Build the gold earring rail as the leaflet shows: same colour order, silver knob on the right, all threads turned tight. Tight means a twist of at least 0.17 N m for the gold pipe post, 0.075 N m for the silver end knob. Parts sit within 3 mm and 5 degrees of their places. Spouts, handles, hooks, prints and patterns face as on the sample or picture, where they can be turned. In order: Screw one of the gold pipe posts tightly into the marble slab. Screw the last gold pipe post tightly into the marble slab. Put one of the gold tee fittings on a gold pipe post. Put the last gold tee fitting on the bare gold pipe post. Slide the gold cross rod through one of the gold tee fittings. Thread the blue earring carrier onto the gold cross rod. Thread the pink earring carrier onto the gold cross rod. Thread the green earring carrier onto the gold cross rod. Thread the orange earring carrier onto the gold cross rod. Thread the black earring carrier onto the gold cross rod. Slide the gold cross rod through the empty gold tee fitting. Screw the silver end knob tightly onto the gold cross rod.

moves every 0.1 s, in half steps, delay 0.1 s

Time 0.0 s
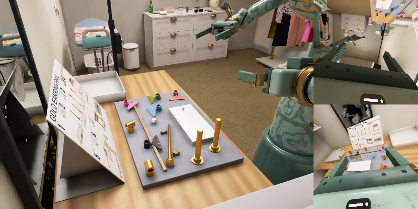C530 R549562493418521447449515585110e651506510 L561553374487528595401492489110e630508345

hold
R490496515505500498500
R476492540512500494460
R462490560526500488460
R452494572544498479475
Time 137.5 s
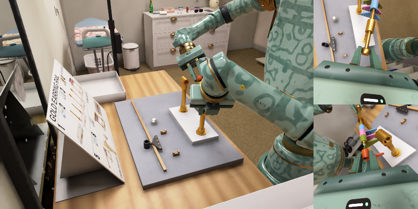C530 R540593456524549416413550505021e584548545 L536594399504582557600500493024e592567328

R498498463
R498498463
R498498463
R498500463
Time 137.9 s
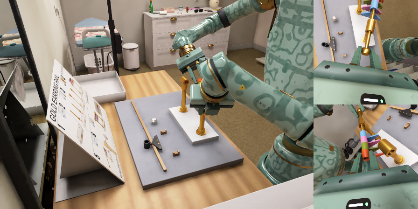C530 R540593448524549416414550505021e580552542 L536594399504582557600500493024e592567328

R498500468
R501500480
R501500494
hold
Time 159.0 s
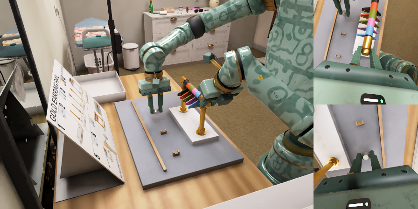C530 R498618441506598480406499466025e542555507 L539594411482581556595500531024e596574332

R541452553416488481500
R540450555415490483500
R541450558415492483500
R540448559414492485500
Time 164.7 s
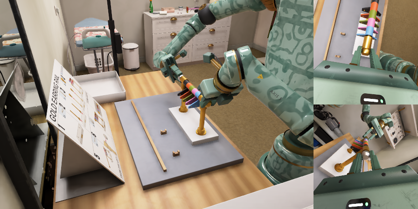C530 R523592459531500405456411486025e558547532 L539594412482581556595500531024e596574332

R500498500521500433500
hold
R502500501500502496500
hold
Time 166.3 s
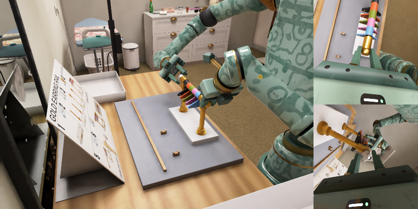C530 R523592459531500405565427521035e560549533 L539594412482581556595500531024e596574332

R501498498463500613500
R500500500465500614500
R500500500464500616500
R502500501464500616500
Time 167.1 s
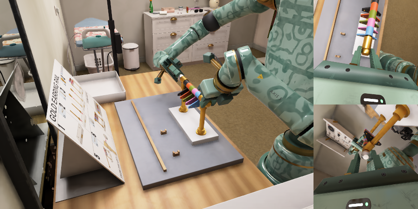C530 R523592459531499405558580518035e564555532 L539594412482581556595500531024e596574332

R503500499465500614500
R503498499465500614500
R501498498463500613500
R500500500463500613500
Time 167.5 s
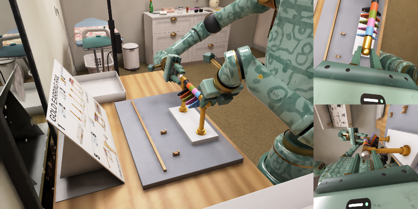C530 R523592459531500405478597493035e566557532 L539594412482581556595500531024e596574332

R502500501464500616500
R502500501464500616500
R500498500465500614500
R501498498463500613500
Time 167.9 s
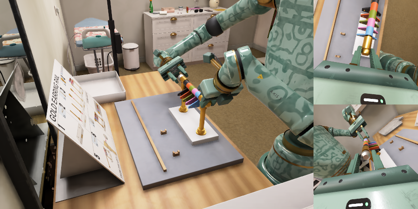C530 R523592459531500405411535471035e568560531 L539594412482581556595500531024e596574332

R501498498466500608500
R500500500478500569500
hold
hold
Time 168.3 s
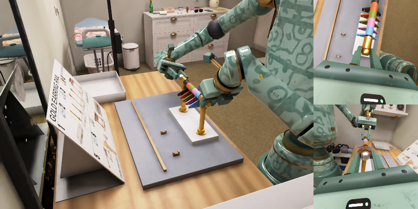C530 R523592459531499405412463472035e570563530 L539594412482581556595500531024e596574332

hold
R502498501515500454488
R502498501529500407500
R501498498536500389500
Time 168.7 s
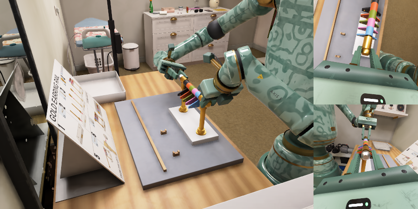C530 R523592459531499405411465472035e570563530 L539594412482581556595500531024e596574332

R501500498535500386500e486480506
R501500498535500386497
R502498501535500386500
R502498501537498387500
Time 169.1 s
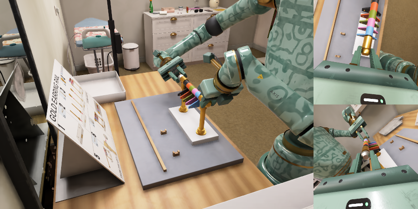C530 R523592459530499405421556474025e567559531 L539594412482581556595500531024e596574332

R500498500537498387500
R501500498535500386500
R503500499535500386500
R502498501535500386500
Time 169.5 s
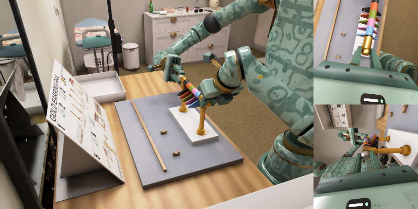C530 R523592459531499405490599496025e565556532 L539594412482581556595500531024e596574332

R500498500537500387500
R500498500537500387500
R503498499535500386500
R503498499535500386500
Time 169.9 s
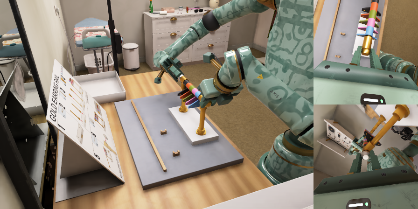C530 R523592459531500405566572521025e563553533 L539594412482581556595500531024e596574332

R500498500535500386500
R500500500535500386500
R500500500535500386500
R500498500535498386500
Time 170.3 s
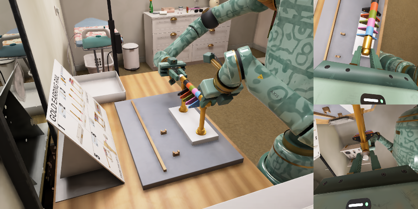C530 R523592459530500405595493530025e562551533 L539594412482581556595500531024e596574332

R501498498535498386500
R501498498537500387500
R503498499537500387500
R502500501534500388500
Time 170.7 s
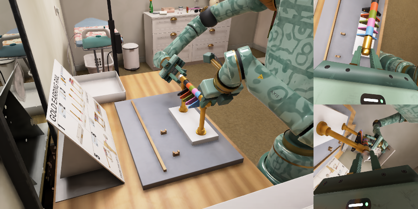C530 R523592459531500405556419518025e560549533 L538594412482581556595500531024e596574332

R502500501535500386500
R500498500535500386500
R501498498535500386500e487484498
R501498498535500386500
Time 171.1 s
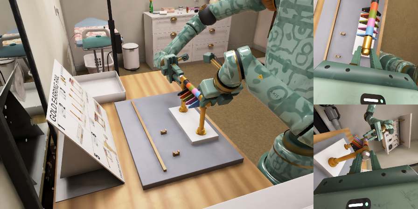C530 R523592459531500405488401496025e559547532 L539594412482581556595500531024e596574332

R500498500533500394500
R502498501521500433500
hold
R502500501500500496500
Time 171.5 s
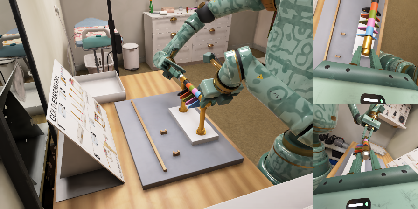C530 R523592459531500405422443475025e557545532 L539594412482581556595500531024e596574332

R500500500
hold
R500498500498500508510
R502498501486500547500
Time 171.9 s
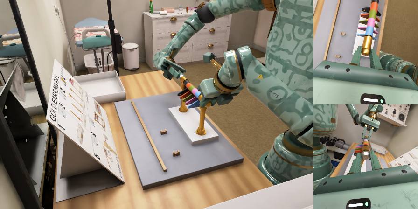C530 R523592459531499405420445475025e556545532 L539594412482581556595500531024e596574332

R502500501473500589500
R501500498465500610500
R501500498463500613500
R500498500463500613500
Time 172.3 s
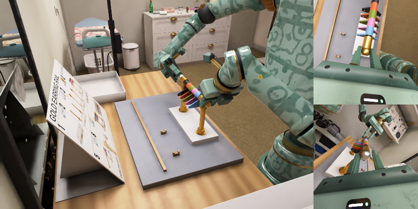C530 R523592459531500405460409487035e558546532 L539594412482581556595500531024e596574332

R502498501465500614500
R502498501465500614500
R500500500465500614500
R500500500465500614500
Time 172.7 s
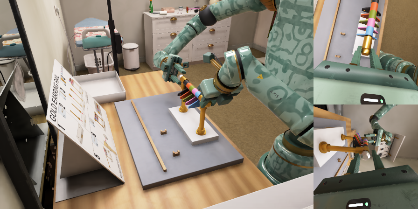C530 R523592459531500405540409513035e559548533 L539594412482581556595500531024e596574332

R501500498465500614500
R503498499463500613500
R503500499463500613500
R500500500465500614500
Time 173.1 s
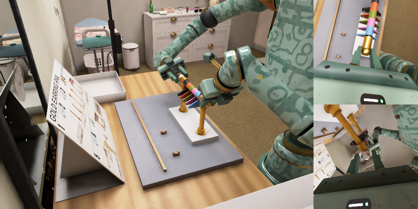C530 R523592458531500405592474530035e561551533 L539594412482581556595500531024e596574332

R500500500465500614500
R500498500463500613500
R500498500463500613500
R502500501463502613500e506506501
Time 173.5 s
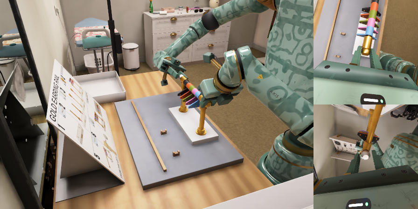C530 R523592459531500405578557525035e563554532 L539594412482581556595500531024e596574332

R503500499465502614500
R500498500466500612500
R500498500465500614500
R500500500463500613500
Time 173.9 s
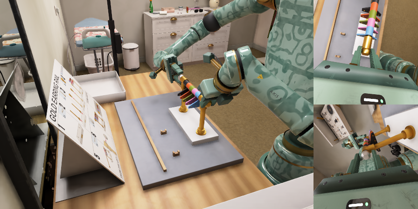C530 R523592459531500405509600503035e565555532 L539594412482581556595500531024e596574332

R503500499463500613500
R503500499466500612500
R500498500465500614500
R500498500463500613500
